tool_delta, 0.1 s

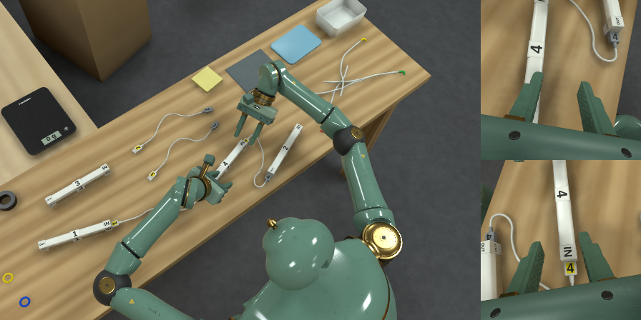R 89 1347 786, -35 72 -59, -86 0 51, 42. L 22 1355 643, 47 71 52, 74 0 -67, 42. Camera 1414, 5 88 46, 100 -6 0

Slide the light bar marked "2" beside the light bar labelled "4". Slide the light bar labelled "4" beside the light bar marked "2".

R500500500 L536524535507500495500
